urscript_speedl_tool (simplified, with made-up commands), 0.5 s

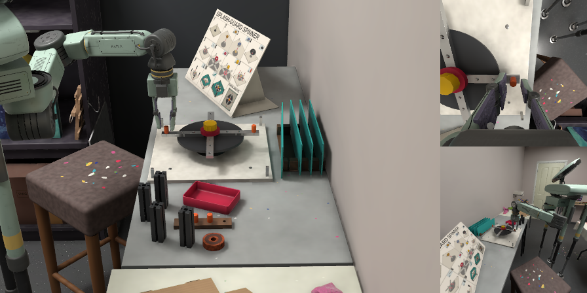R -176 813 1680, 0 100 0, -100 0 0, 27. Base. Camera 908, -1 47 88, 100 2 0

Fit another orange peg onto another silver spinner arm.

speedl(in_tool([0.145, -0.039, -0.074, 0.00, 0.00, 0.00]), a=5)
rq_move(206)
set_base([0.000, 0.000, 0.000])
